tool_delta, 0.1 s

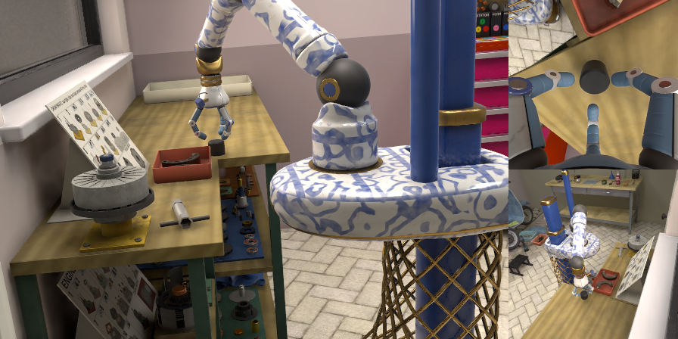R -137 373 1653, 0 100 0, -65 0 76, 56, tips 0 -36 137, 31 17 137, -31 18 137. Camera 1225, -2 28 96, 100 7 0

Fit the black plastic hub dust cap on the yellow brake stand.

R502500513500500500501t500501500i500500500m500500500
